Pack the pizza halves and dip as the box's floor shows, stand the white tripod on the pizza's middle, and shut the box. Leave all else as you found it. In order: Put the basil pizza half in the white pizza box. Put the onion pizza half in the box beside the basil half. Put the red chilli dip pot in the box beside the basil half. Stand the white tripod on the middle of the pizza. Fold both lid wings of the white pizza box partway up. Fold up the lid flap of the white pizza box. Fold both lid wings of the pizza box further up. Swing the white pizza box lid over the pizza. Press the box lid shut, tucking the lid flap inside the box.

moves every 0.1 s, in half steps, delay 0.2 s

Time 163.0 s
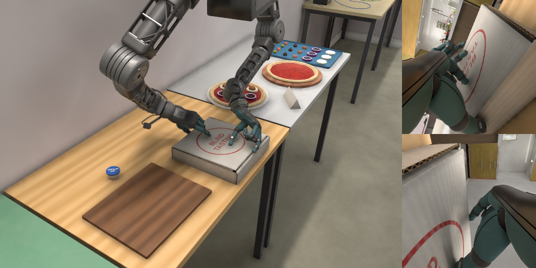C534 R535687512467560427588493454047t512501624i516584626m506543575r490541566e569623628 L497690537548580536419526552045t516493625i515410626m506456575r490460566e450596471

Rt505500500 Lt501498500
Rt507499500m500500501r500500501 Lt501500500
R503502500 Lt500501500
R502492501500498500500t508500500i500501500 L499492502t500501500
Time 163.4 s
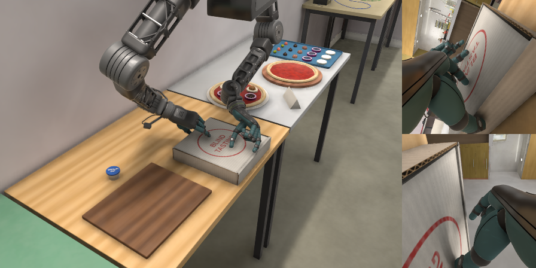C534 R534687512470560426588487454048t511503624i515589625m506543574r490540566e567624628 L497690537547580537418525552043t516491625i515410626m506456575r490460566e450595471

R502474501502498504500 L491476506t500502500
R504452505504500505500t507500500 L485454511t500502500
R511430513t500499500 L485432511t499504500
R516420522502500501500t497500500 L491416506
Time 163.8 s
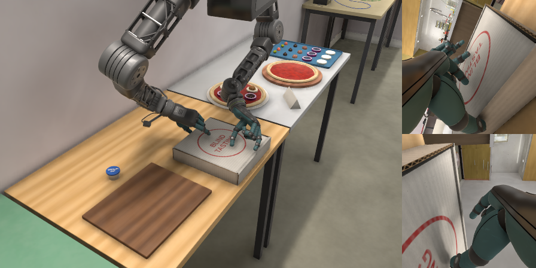C534 R535682512469560427588490454049t519503624i515590625m506543574r490540566e569623630 L495686538548580536418525552046t516494625i515409626m506456575r490460566e449593470

R519416529t496500500 L495408504
R518422526 L495416504
R513436522 L495432504
R509456514 L496456502
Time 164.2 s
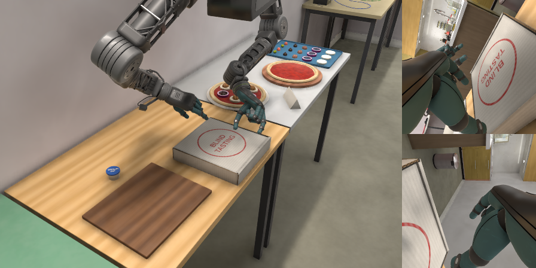C534 R538666517469561427589491454049t515503624i515590625m506543574r490540566e575621637 L494668539547580537418524552049t515497625i515409626m506456575r490460566e447585464

L499478502
hold
hold
hold
